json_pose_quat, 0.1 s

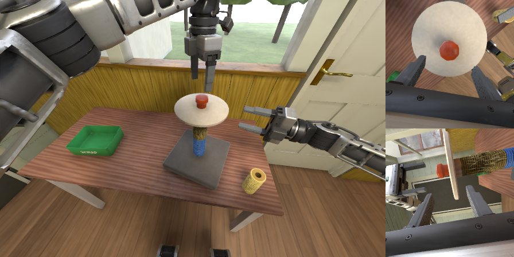R 454 -145 332, 34 94 -1, 4 -2 -100, 60. L 512 3 426, 0 0 -100, -89 -45 0, 85. Base. Head 3 44. Camera 122 5 600, 71 4 -70, 6 -100 0
{"right": {"position": [0.454, -0.145, 0.332], "rotation": [0.691, -0.701, 0.107, -0.137], "gripper": 0.060}, "left": {"position": [0.512, 0.003, 0.426], "rotation": [0.001, 0.851, -0.525, -0.001], "gripper": 0.085}, "base": [0.000, 0.000, 0.000], "head": [0.061, 0.775]}

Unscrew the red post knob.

{"right": {"position": [0.455, -0.145, 0.327], "rotation": [0.695, -0.695, 0.130, -0.132]}, "base": [0.000, 0.000, -0.001], "head": [0.064, 0.773]}
